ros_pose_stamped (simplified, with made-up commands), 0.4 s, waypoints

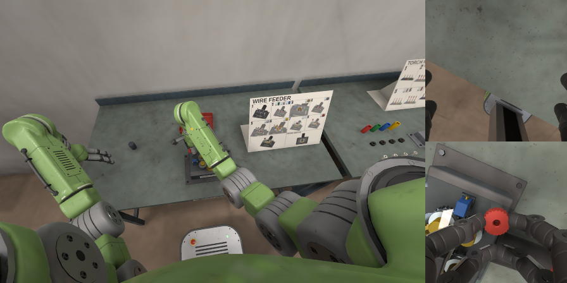R 507 24 127, 0 0 -100, 92 40 0, 19, tips 18 -16 145, 18 18 146, -18 5 145, -18 -4 145. L 418 424 221, 0 0 -100, 49 -87 0, 126, tips 18 74 147, 18 -74 147, -18 -74 147, -18 74 147. Base. Head -8 58. Camera 100 -7 830, 52 -8 -85, -14 -99 0
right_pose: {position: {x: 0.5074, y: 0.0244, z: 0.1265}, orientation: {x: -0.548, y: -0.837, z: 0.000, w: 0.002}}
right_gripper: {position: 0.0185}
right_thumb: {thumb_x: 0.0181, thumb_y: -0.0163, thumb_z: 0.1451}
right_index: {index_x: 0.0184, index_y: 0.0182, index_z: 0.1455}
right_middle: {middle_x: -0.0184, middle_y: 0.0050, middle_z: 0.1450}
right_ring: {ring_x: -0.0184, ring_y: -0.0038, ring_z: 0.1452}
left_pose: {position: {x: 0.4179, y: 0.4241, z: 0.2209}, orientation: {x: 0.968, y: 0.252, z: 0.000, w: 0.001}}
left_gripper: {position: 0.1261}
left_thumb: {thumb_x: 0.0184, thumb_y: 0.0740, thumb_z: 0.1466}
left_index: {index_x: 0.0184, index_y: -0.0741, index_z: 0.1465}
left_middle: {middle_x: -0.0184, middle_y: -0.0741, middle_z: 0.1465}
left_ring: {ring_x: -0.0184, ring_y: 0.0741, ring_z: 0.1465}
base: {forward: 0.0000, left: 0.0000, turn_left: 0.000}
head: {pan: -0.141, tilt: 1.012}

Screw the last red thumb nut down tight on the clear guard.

right_pose: {position: {x: 0.5030, y: 0.0223, z: 0.1267}, orientation: {x: -0.703, y: -0.712, z: -0.001, w: 0.000}}
right_gripper: {position: 0.0041}
right_thumb: {thumb_x: 0.0182, thumb_y: 0.0168, thumb_z: 0.1248}
right_index: {index_x: 0.0184, index_y: -0.0277, index_z: 0.1130}
right_middle: {middle_x: -0.0184, middle_y: -0.0384, middle_z: 0.1072}
right_ring: {ring_x: -0.0184, ring_y: 0.0400, ring_z: 0.1072}
left_pose: {position: {x: 0.4183, y: 0.4237, z: 0.2209}, orientation: {x: 0.968, y: 0.252, z: 0.000, w: 0.000}}
base: {forward: 0.0001, left: 0.0000, turn_left: 0.000}
head: {pan: -0.143, tilt: 1.009}
